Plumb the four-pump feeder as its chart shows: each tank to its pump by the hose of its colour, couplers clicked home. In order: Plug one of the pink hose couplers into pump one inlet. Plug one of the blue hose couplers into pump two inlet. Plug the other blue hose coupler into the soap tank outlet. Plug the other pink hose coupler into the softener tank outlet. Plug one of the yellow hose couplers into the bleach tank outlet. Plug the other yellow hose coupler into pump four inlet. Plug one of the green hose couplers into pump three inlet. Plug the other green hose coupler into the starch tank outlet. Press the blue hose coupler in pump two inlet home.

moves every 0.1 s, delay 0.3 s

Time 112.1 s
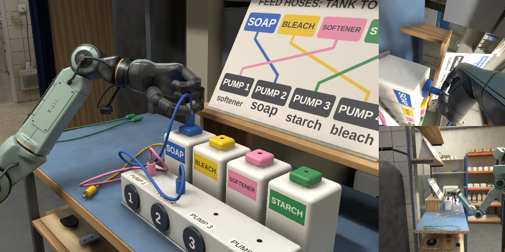C519 R503561450559535427579491560000t521543628i524568631m508552590r486549580e391599446

R500498499t506497500i500502499
R500499499t505493500i499507499
Rt503488500i498513500
R499502500t501487501
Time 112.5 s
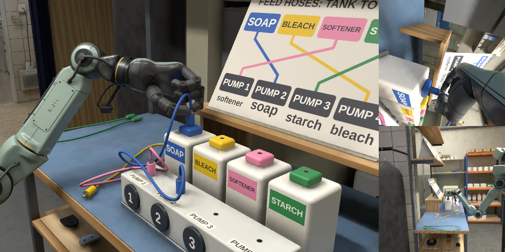C519 R503560450559535427580490560000t524543629i525566630m508552590r486549580e391599447

Rt496495500i499506501
Rt495501500
R498500503t495503499
R495500507
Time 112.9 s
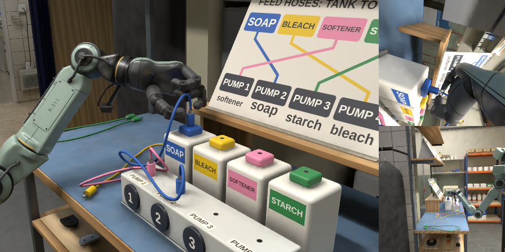C519 R503560450559535427580490559014t528532629i523578630m508552590r486549580e391599447

R489498513
R483494520
R481493523501500500500
R484494520503501500500
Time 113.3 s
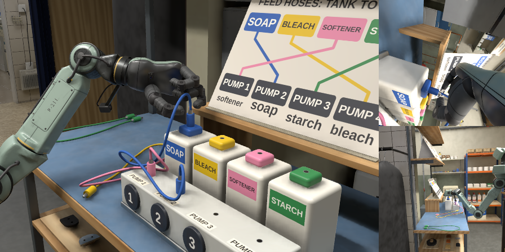C519 R502560452559535427580490559014t523533629i523579630m508552590r486549580e390599447

R486498522507503501500
R486502528514505502500
R486506533519507502500
R488509533522509502500
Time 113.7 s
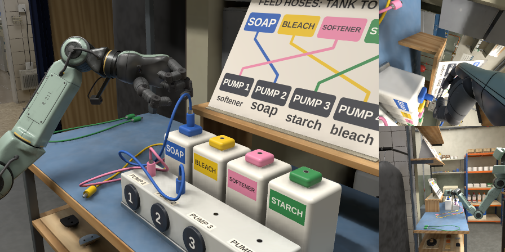C519 R495557461559536428580488559014t522533629i523579630m508552590r486549580e388598452

R491512530523510502500
R494513527523510501500
R497515525523510501500
R498516523523510501500
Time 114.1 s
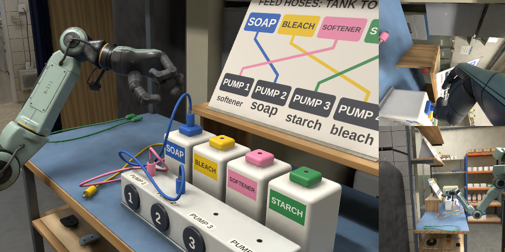C519 R489560475550556435586476546014t522533629i523579630m508552590r486549580e389595460

R499516521523511501500
R499517520523511501500
R500517520523511501500
R502518518522511501500
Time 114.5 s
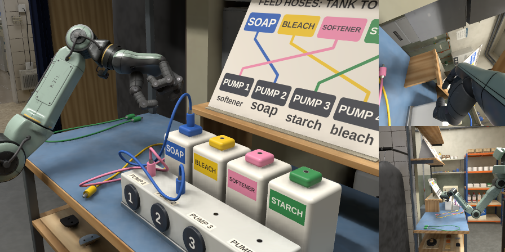C519 R486568487540577451591465521014t522533629i523579630m508552590r486549580e390593465

R503519517522511502500
R503520515523511502500
R503520514523512501500
R504522513522512502500
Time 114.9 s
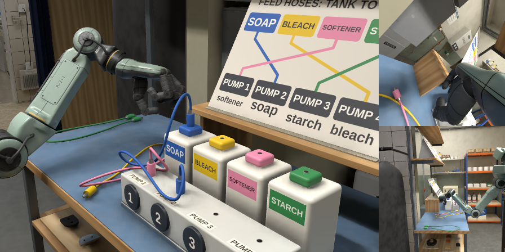C519 R486576497533591474593464492014t522533629i523579630m508552590r486549580e391591466

R504523513521512502500
R505523511521513502500
R505523508519512503500
R504521505515510502500
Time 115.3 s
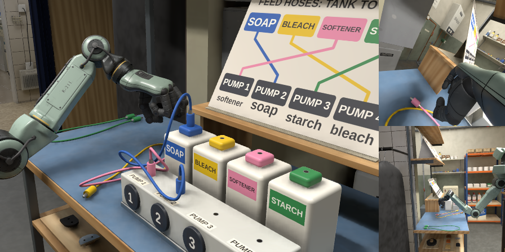C519 R487584503529596498590472467014t522533629i523579630m508552590r486549580e391591465

R503518503511507501500
R502515502507504501500
R501510501503502501500
R500504500
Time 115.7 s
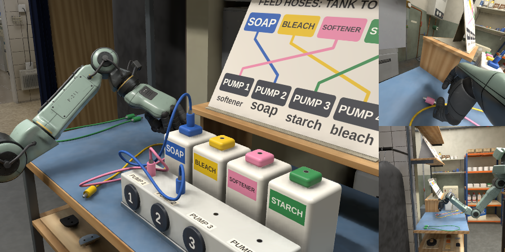C519 R490595509527594521583489445014t522533629i523579630m508552590r486549580e391593463

hold
hold
hold
hold
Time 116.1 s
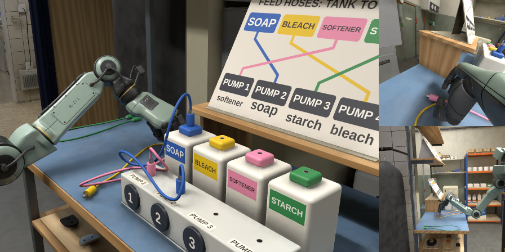C519 R490600510527592528579495439014t522533629i523579630m508552590r486549580e390594462

R504503503501497500500
R507507505501493500500
R509513505500492500500
R508517505500493499500
R505517504
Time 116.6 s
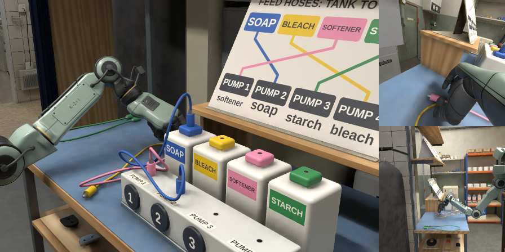C519 R491601511526592530581495442014t522533629i523579630m508552590r486549580e390594462

R501514501
R502509498
R504504497
R505503497
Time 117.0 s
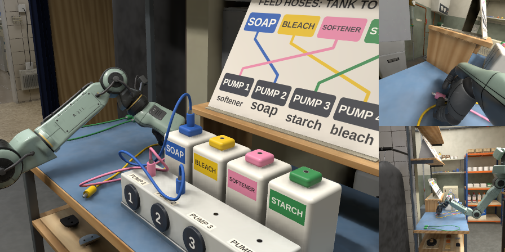C519 R494607513524592531586495449014t522533629i523579630m508552590r486549580e390595460

R504504497
R504504497
R504505498
Rt499501501
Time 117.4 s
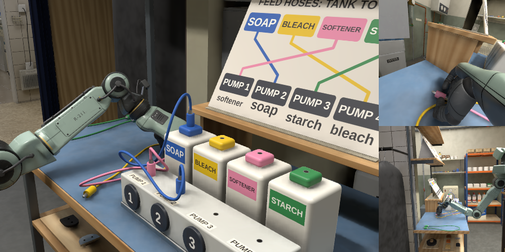C519 R495610512524592532586495449014t522533628i523579630m508552590r486549580e390595459

R501505499
R501505498t499500501i500499500
Rt499499500i500495500
hold
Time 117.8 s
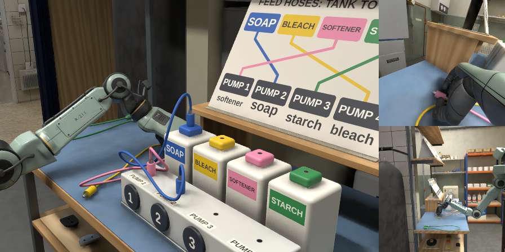C519 R497610511524592532586495449014t523532628i523579630m508552590r486549580e391595458

Ri501495500
Ri501495500
Ri501495500
R500504500i501495500
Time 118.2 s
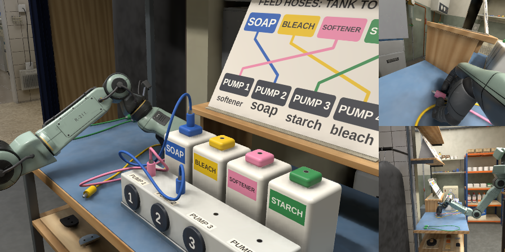C519 R497610511524592532586495449013t523532628i524576630m508552590r486549580e391595458

Ri500495500
Ri500495500
Ri500495500
Ri501495500
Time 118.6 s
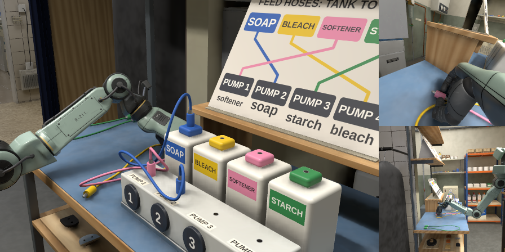C519 R497610511524592532586495449010t523532628i525569631m508552590r486549580e391595458

Ri500499500
Rt500508498i502493495m500500498r500500498
Rt500517495i503486490m500499496r500500496
Rt501523491i504480486
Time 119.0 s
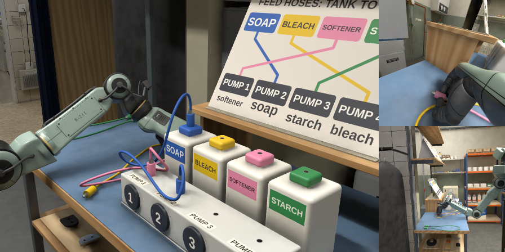C519 R497610511525592532586495449008t523531628i525564631m508552590r486549580e391595458

R501501500t501522490i504478485m500500496r500500496
R501498500t501522489i505476484m500500496r500500497
R501493500t502523488i505475483m500500496r500500497
R500487500t502522488i505476483m500500496r500501497
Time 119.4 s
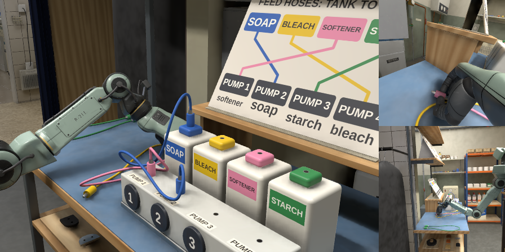C519 R496610511525592532586495449003t523536629i525565632m508552586r486549576e391595458

R500484500t501518491i504480486m500500496r500501497
R500486500t500513493i503484489m500500496r500501497
R500492500t500511494i503485491m500500496r500501497
Rr500501497
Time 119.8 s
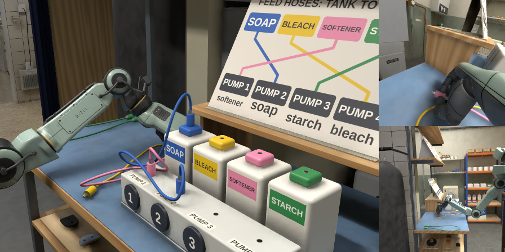C519 R497606511524592531586495449003t523536630i525565633m508552581r486549572e392594459

Rm500501498
Rm500502499r500501498
R500498500
R500491500
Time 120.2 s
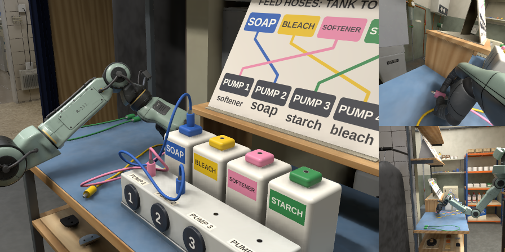C519 R497603511525592531586495449003t523536630i524565633m508552576r486551568e393593460

R498481499500499500500
R495468497498495499500
R491458494496492498500
R487452489495488497500t500512494i503484490
R483451484493484496500t501515492i504482488
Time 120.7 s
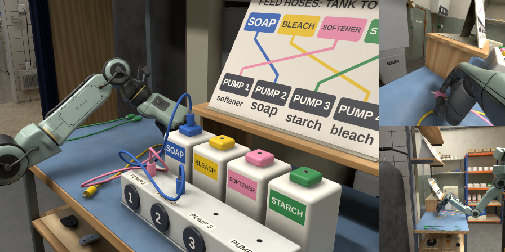C519 R496599511524592532586495449004t523536630i524565633m508554576r486551567e394592461

R480453479491481494500t501517491i504480486
R478455476490480492500t501519490i504479485
R479460473489479491500t502521488i505477483
R482464471487479490500t502524487i505475481
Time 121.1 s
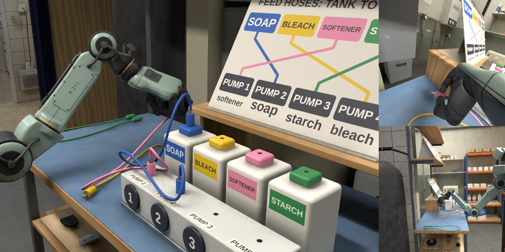C519 R491579506524593529593486466004t523536630i525565633m508554576r486551567e396591461

R485469469486480489500i506475481
R488472467486481488500
R492476465485482487500
R496479464483483487500
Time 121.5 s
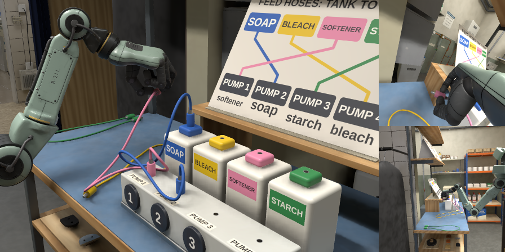C519 R482560494530593521595470500004t523536630i525565633m508554576r486551567e398591456

R501483463482485486500
R505486461482487486500
R510489459481489486500
R516491459479491486500
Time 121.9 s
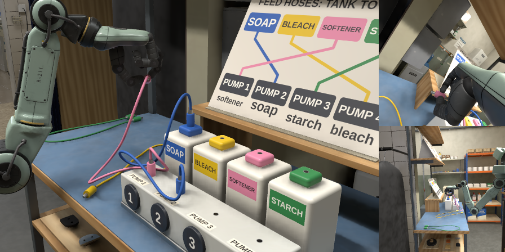C519 R478549479544589509583456534004t523536630i525565633m508554576r486551567e402591448

R522495458478493486500
R528499458478495487500
R532502459478497488500
R535505461478498489500
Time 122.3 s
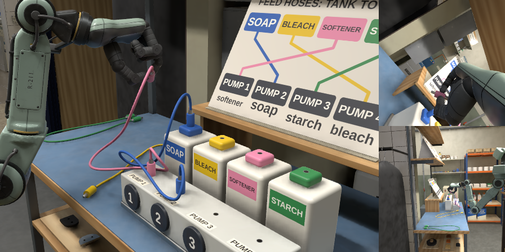C519 R482544463560580495567453558004t523536630i525565633m508554576r486551567e404592437

R538508463479500490500
R540510465480501491500
R542512467481501493500
R543514469482502494500
